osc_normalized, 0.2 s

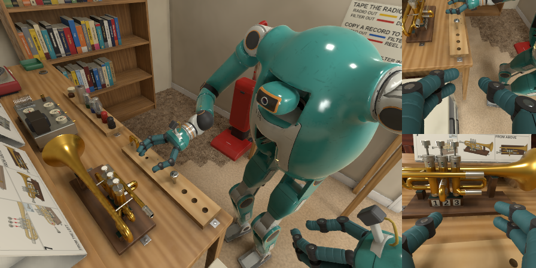R 512 -113 888, 95 19 -25, 22 -97 9, 69, tips 0 -45 145, 12 42 147, -12 41 147. L 333 313 1017, 12 -76 -64, -99 -17 1, 28, tips 0 21 146, 12 -21 147, -12 -26 147. Base. Camera 616 381 1397, -39 -67 -63, -88 46 6

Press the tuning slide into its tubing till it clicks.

[-0.129, -0.239, 0.032, 0.069, -0.053, 0.073, -0.11, 0.000, 0.000, 0.000, 0.000, 0.000, 0.000, 0.000, 0.000, 0.000, 0.000, 0.000, 0.000, 0.000, 0.000, 0.000, 0.56, 0.000, 0.000, 0.000, 0.000, 0.000, 0.000, 0.000, 0.000, 0.000, 0.000, 0.000, 0.000]
